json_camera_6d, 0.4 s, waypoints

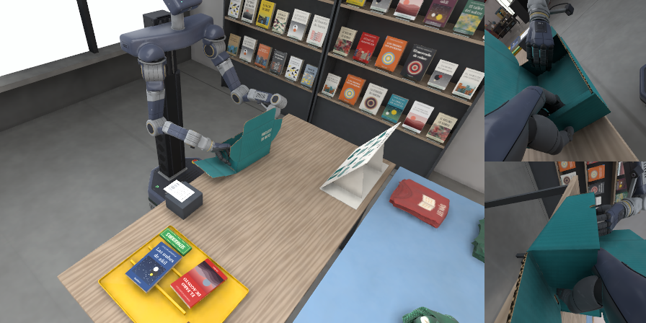R -60 8 1604, 49 84 22, 69 -53 49, 0, tips 16 42 122, 21 54 125, 3 53 126, -13 54 120, -28 53 109. L 88 -115 1732, -7 75 65, 68 -45 59, 11, tips 15 -40 122, 21 -64 124, 4 -66 124, -13 -67 121, -27 -69 110. Base. Camera 1088, 7 -75 -66
{"right": {"position": [-0.060, 0.008, 1.604], "rotation": [-0.533, 0.091, 0.841, 0.689, -0.530, 0.494], "gripper": 0.000, "thumb": [0.016, 0.042, 0.122], "index": [0.021, 0.054, 0.125], "middle": [0.003, 0.053, 0.126], "ring": [-0.013, 0.054, 0.120], "little": [-0.028, 0.053, 0.109]}, "left": {"position": [0.088, -0.115, 1.732], "rotation": [-0.734, -0.485, 0.476, 0.675, -0.445, 0.588], "gripper": 0.011, "thumb": [0.015, -0.040, 0.122], "index": [0.021, -0.064, 0.124], "middle": [0.004, -0.066, 0.124], "ring": [-0.013, -0.067, 0.121], "little": [-0.027, -0.069, 0.110]}, "base": [0.000, 0.000, 0.000]}

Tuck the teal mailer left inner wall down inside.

{"right": {"position": [-0.060, 0.015, 1.614], "rotation": [-0.536, 0.104, 0.838, 0.683, -0.531, 0.502], "gripper": 0.000, "thumb": [0.020, 0.071, 0.107], "index": [0.019, 0.033, 0.116], "middle": [0.004, 0.043, 0.120], "ring": [-0.012, 0.054, 0.120], "little": [-0.027, 0.053, 0.109]}, "left": {"position": [0.087, -0.115, 1.729], "rotation": [-0.734, -0.487, 0.474, 0.650, -0.298, 0.699], "gripper": 0.000, "thumb": [0.019, -0.068, 0.109], "index": [0.021, -0.052, 0.120], "middle": [0.004, -0.059, 0.122], "ring": [-0.012, -0.060, 0.120], "little": [-0.027, -0.066, 0.110]}, "base": [0.000, 0.000, -0.001]}
